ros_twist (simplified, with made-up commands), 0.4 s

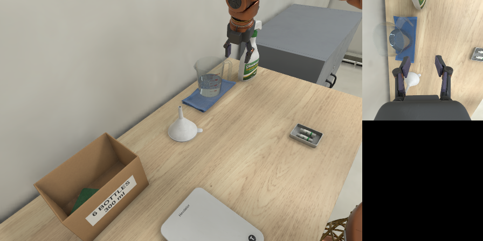R 682 -137 238, 15 -26 -95, -98 -18 -11, 59. Camera 335 492 611, 53 -49 -69, -74 -67 -9

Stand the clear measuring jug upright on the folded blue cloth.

twist: {linear: {x: -0.033, y: 0.007, z: 0.018}, angular: {x: 0.00, y: 0.00, z: 0.00}}
gripper: {position: 0.060}
